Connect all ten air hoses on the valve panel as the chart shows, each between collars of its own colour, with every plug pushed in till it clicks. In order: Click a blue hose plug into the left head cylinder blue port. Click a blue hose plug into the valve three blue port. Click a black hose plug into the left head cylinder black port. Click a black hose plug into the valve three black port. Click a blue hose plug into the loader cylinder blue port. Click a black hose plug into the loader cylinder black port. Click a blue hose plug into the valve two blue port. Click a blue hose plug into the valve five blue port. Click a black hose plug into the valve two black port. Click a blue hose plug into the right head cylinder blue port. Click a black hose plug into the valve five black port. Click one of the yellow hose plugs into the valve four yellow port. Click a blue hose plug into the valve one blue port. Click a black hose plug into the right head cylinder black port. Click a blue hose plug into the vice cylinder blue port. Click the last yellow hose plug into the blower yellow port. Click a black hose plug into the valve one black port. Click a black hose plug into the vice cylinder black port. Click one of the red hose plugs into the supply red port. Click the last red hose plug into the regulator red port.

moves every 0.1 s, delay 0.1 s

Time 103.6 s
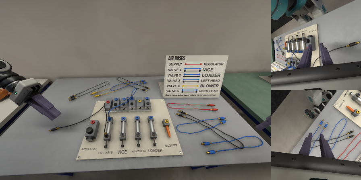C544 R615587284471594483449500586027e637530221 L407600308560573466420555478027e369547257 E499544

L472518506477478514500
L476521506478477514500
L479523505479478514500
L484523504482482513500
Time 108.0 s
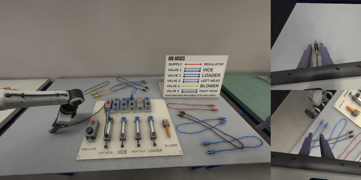C544 R615588284471594483449500586027e637530221 L387632307434571476466500594027e384544281 E499544

L500503500e501499501
Le501498501
Re500502500
L500502500500500499473
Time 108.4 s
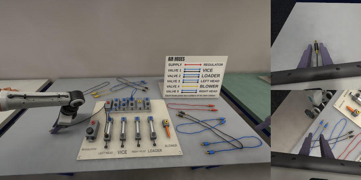C544 R615588284471594483449500586027e637530221 L387632307433570476466500594027e384544281 E499544

hold
hold
hold
L499502500500500500500
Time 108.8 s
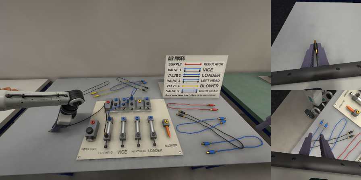C544 R615588284471594483449500586027e637530221 L387632307434571476466500594013e384544281 E499544

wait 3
L500495500
L501487500
L504474501503499499500e494485493
L508465502506499497500e491480489
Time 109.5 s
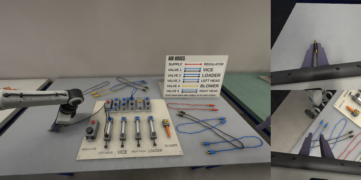C544 R615588284471594483449500586027e637530221 L388628307434571476466499594013e383541279 E499544

L515458504510498494500e487479483
L523455506513497492500e489479483
L532456510516496490500
L540459513518495488500
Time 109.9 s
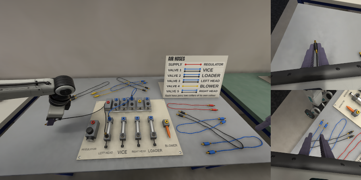C544 R615588284471594483449500586027e637530221 L396609309443581489462486592013e378532272 E499544

L546464514518494487500
L551470516518494486500
L556476517517494485500
L558480518517494484500e511487510
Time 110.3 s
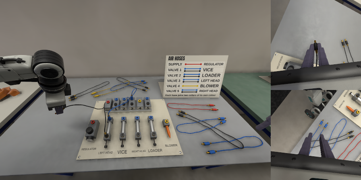C544 R615588284471594483449500586027e637530221 L418593316461591510450470581013e380526273 E499544

L560485519516494483500
L562490519516494482500
L562495519515494481500
L563498520514494480500e515501516
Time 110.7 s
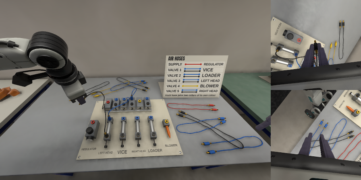C544 R615588284471594483449500586027e637530221 L445587324483594530434466567013e386524280 E499544

L563502520514495479500e517505517
L563506520514495479500e516511518
L561512519513495477500e515518517
L558518519512495477500e514525517
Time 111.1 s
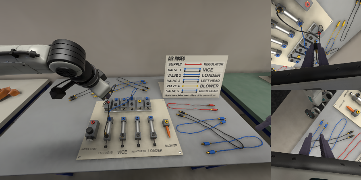C544 R615588284471594483449500586027e637530221 L473588332508587548419477555013e394528288 E499544

L550525516510496478500
L541530513509497480500
L527531508507498485500
L515530504504499491500
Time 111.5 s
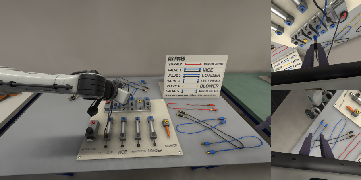C544 R615588284471594483449500586027e637530221 L493600339529574561412496547013e399543293 E499544

L506523502502500496500
L501515500
L499508500
hold
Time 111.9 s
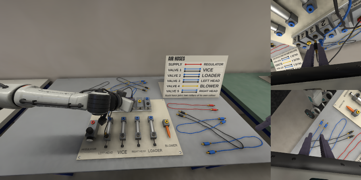C544 R615588284471594483449500586027e637530221 L496608339533570563412500547013e399549293 E499544

hold
hold
L500501500
L499503500
L499505500e499499500
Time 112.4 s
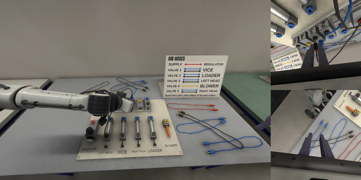C544 R615588284471594483449500586027e637530221 L495609339533570563412500547013e399550293 E499544

L500506500
L500506500
L500506500
L500506500
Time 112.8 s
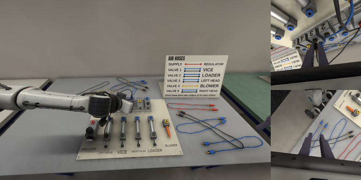C544 R615588284471594483449500586027e637530221 L495611340533570563412500547013e399550293 E499544

L500508500
L500508500
L500509500
L500511500
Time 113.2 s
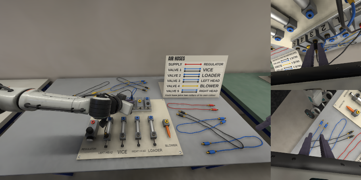C544 R615588284471594483449500586027e637530222 L495612340533569564412500547013e399551293 E499544

L500513500
L500514500
L500501501500500500500
L500501500498500501500
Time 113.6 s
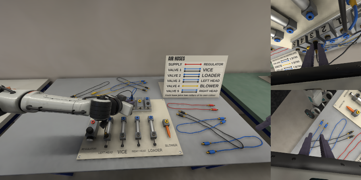C544 R615588284471594483449500586027e637530221 L495613340534569564412500547013e399553292 E499544

hold
hold
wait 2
L500501500499500500515
L500501499499501500514
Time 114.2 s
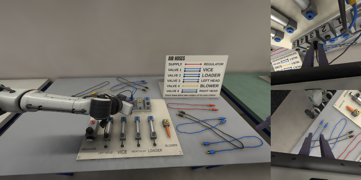C544 R615588284471594483449500586027e637530221 L495613340533570563412500547013e399552293 E499544

hold
L500501499499500500500
hold
hold
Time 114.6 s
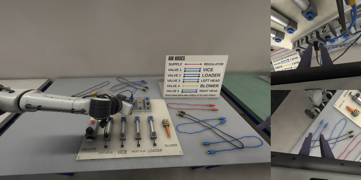C544 R615588284471594483449500586027e637530221 L495613339534570563412500547027e399552292 E499544

hold
R498505500500502502500 L499496498
R496511499499505505500 L497492495
R492521497498509509500 L493484490499499500500
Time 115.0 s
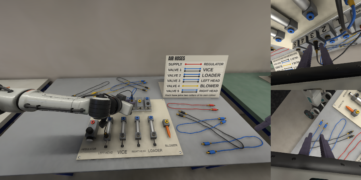C544 R614590284467593483452499588027e637530220 L495612338534570563412500547027e398551292 E499544

R487532496497513513500 L488475485497497498500
R484539496495516516500 L481469481493494494500e478479485
R483542496494517517500 L473466480489489491500
R485541496494515516500 L464467479485485488500
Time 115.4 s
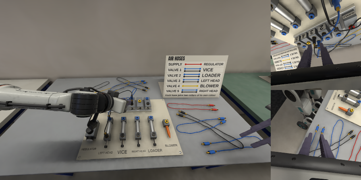C544 R607607282443581487474497596027e637529220 L486599330534574559408512537027e389543285 E499544

R488536497495512513500 L456471478481481485500
R492526498497508508500 L450475476480479485500
R496516499498505504500 L447480475480478486500
R498507499 L446485474480478487500
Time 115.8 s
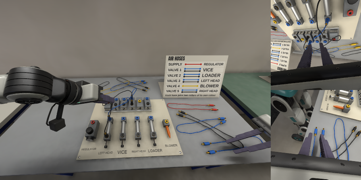C544 R603619281430571491488500599027e638533224 L465587320534581547408539501027e371539263 E499544

L445489474480478488500
R500500500 L443491474480477489500
L443493474480477490500
L443496473479477491500
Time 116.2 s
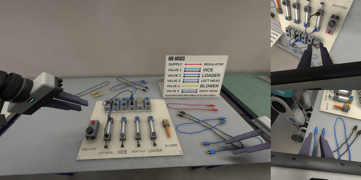C544 R603619281430571491488500599027e638533224 L437582307535588532426547453027e363540235 E499544

L443498473479476492500
L443499473479475494500e500506464
L442501473479475495500e503507470
L442504473479474496500e504505476
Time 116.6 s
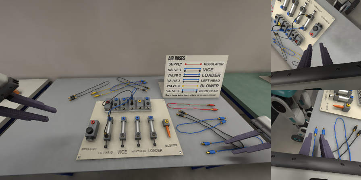C544 R603619281430571491488500599027e638533223 L415581296535591519451536420027e363542217 E499544

L442506473479474497500e504502482
L447508475479474498500e502500487
L453510478480475499500e501498493
L464510483484480500500e501499498
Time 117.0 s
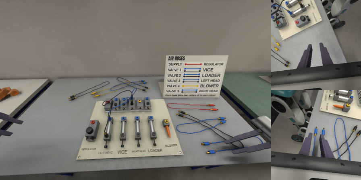C544 R603619281430571491488500599027e638533224 L392585285535593505488510401027e365543210 E499544

L476508489489487501500
L487505494494493502500
L495502498497497501500
hold
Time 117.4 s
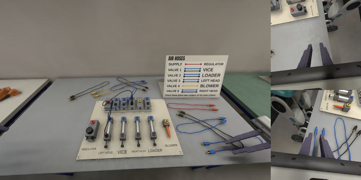C544 R603619281430571491488500599027e638533224 L385587282534594499501499400027e365543210 E499544

hold
R495504500
R489508499
R482512498
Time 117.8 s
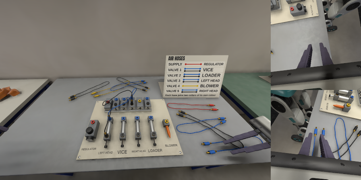C544 R601621281430571491488500599027e638534224 L385587282534594499501498400027e365543211 E499544

R478515497
R480516497
R484515498
R490513499
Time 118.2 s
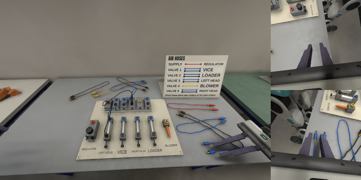C544 R592628280430571491488500599027e638535226 L385587282534594499501498400027e365543211 E499544

R495511499
R498509500
R499506500
R500503500
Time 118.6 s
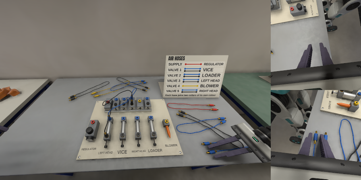C544 R591632280430571491488500599026e638537227 L385587282534594499501498400027e365543211 E499544

hold
hold
R500502500500500500473
hold
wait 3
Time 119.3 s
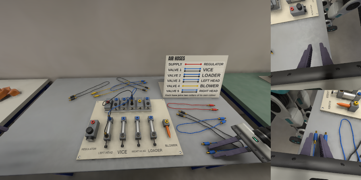C544 R591632280430571492488500599012e638537227 L385587282534594499501498400027e365543211 E499544

hold
hold
hold
R500495500
R500487500501500500500
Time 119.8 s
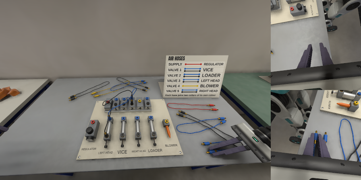C544 R591631280430571491488500599012e638537227 L385587282534594499501498400027e365543211 E499544

R499474501504497500500
R496464502508493501500
R493456504514488502500
R490451506520483503500
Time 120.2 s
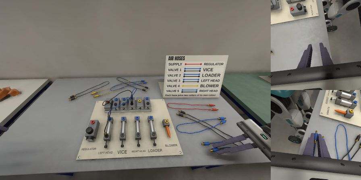C544 R590619281430571493480490598012e637530220 L385587282534594499501498400027e365543211 E499544

R486449508524479502500
R482451510526476502500e498500487
R477455513527475502500
R473460516528476502500
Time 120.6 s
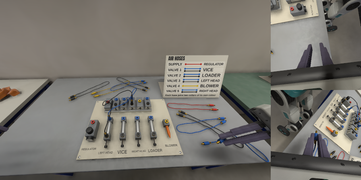C544 R583596285430572497451456575012e636528215 L385587282534594499501498400027e365543211 E499544

R469466518528476502500
R465471520528476501500
R462479522528476500500
R460486524528476500500
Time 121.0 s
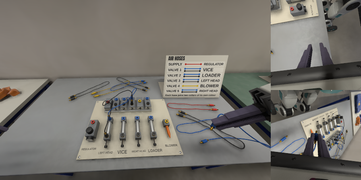C544 R566581294430572502430432520012e638535222 L385587282534594499501498400027e365543211 E499544

R459493524527477500500
R459499524528477499500
R459507524528477498500
R460513524528477498500
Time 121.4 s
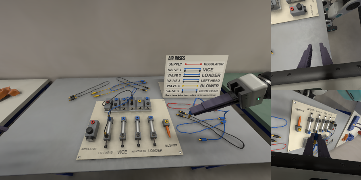C544 R548581305430572507431437464013e638545241 L385587282534594499501498400027e365543211 E499544

R462519522528476498500
R465524521528477497500e488519534
R469530519528477496500e489518527
R473534516528477496500
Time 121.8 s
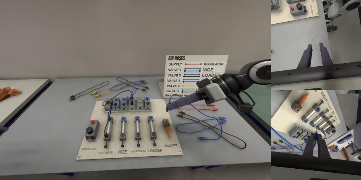C544 R533589314430571510448460424013e633554256 L385587282534594499501498400027e365543211 E499544

R479538513525480496500
R485539510521483496500
R491537506515488497500
R496532503509493498500
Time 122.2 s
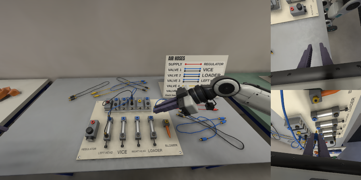C544 R524605319430570514474494404013e629563261 L385587282534594499501498400027e365543211 E499544

R499523501504497499500
R501514500
R501507499
hold
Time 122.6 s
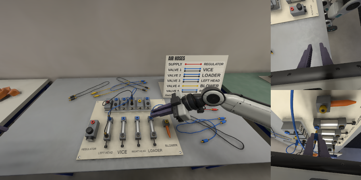C544 R523614319431570515478500402013e628565261 L385587282534594499501498400027e365543211 E499544

hold
hold
hold
R500501500
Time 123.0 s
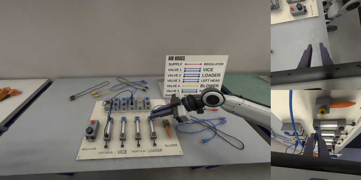C544 R524614319431570515478500402013e628565261 L385587282534594499501498400027e365543211 E499544

R500502500501500499500
R500504500
R499505500
R500506501
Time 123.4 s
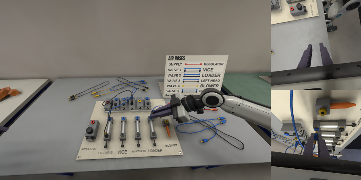C544 R524615319431571516478501402013e628566261 L385587282534594499501498400027e365543211 E499544

R500505501
R500506500499500500500
R500507500
R500508499
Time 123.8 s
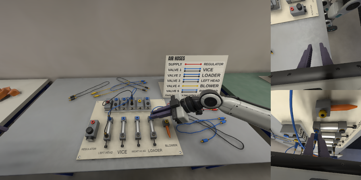C544 R523617320431570516478500403013e628566261 L385587282534594499501498400027e365543211 E499544

R500509499
R500510499
R500512500
R500512500
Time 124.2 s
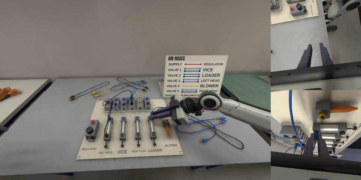C544 R523619320430570517478501403013e628567260 L385587282534594499501499400027e365543211 E499544

R500512499
R500515499
R500501500499500499500
hold
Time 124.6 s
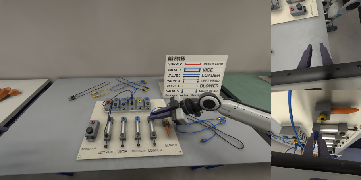C544 R523619320429569517478501403013e628567260 L385587282534594499501499400027e365543211 E499544

hold
R500500500500500499500
hold
hold
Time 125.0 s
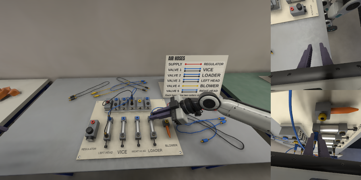C544 R523619320431570516478500403013e627567260 L385587282534594499501498400027e365543211 E499544

R501500500500500499514
hold
hold
hold
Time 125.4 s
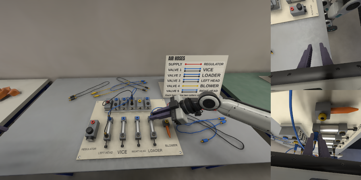C544 R524619320431571516478501403027e628567260 L385587282534594499501498400027e365543211 E499544

R502498499
R505494498
R509487498499501500500
R514480497497503500500
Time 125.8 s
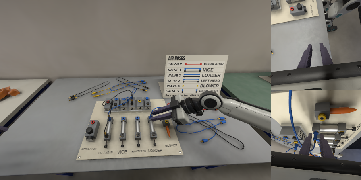C544 R525617319431571516477500403027e629565259 L385587282534594499501498400027e365543211 E499544

R517477497494506501500
R518476498490512503500
R518479499484518504500
R518483500479523505500
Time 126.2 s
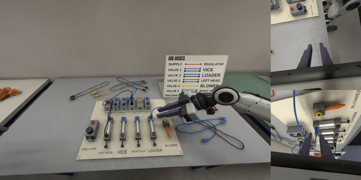C544 R533607318432571518463488408027e633558253 L385587282534594499501498400027e365543211 E499544

R518487502477526506500
R520490503477527506500
R522492503476527507500
R523494502476527507500
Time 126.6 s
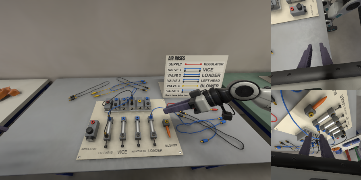C544 R542601319433571520434455439027e636552247 L385587282534594499501498400027e365543211 E499544

R523496502476527507500
R523497503477527507500
R524499503477527507500
R525500502476527508500
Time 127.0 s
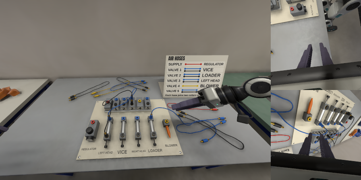C544 R552599320434571522426434491027e638548241 L385587282534594499501498400027e365543211 E499544

R525502502477527508500
R524504502477527508500
R524505502477527508500
R523506502477527508500
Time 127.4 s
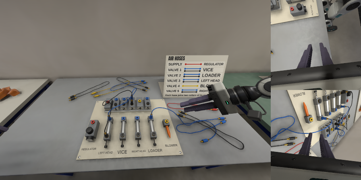C544 R565601321435571525446433551027e638544236 L385587282534594499501498400027e365543211 E499544

R523508503477528509500
R522510503477528509500
R521511502478527509500
R520513502478527509500
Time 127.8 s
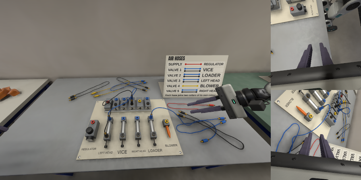C544 R573604322435571527480450584027e638542233 L385587282534594499501498400027e365543211 E499544

R518515502478527509500
R515517502478527510500
R513519501480525509500
R510519501483521507500
